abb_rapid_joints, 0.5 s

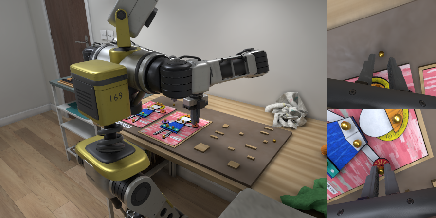R joints 91 18 -111 105 86 -69 7, 372 -30 50, 0 0 -100, 98 -18 0, 12. L joints 91 40 -110 81 94 -70 15, 510 238 55, 0 0 -100, -43 -90 0, 25. Torso joints 387. Base. Camera -427 -668 555, 63 67 -40, 72 -70 -3
T_ROB_R: MoveAbsJ [91.5,18.3,-111.3,104.7,86.0,-69.5,7.3], vmax, fine, tool0;
T_ROB_R: g_MoveTo 12.0;
T_ROB_L: MoveAbsJ [90.9,40.3,-110.3,81.5,93.9,-70.3,15.1], vmax, fine, tool0;
T_ROB_L: g_MoveTo 24.9;
Set_torso [387.3];
Set_base [0.0,0.0,0.0];

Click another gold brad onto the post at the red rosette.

T_ROB_R: MoveAbsJ [90.3,17.8,-112.0,103.8,84.8,-68.7,7.3], vmax, fine, tool0;
T_ROB_R: g_MoveTo 0.0;
T_ROB_L: MoveAbsJ [87.0,39.0,-110.6,79.0,92.2,-67.3,14.6], vmax, fine, tool0;
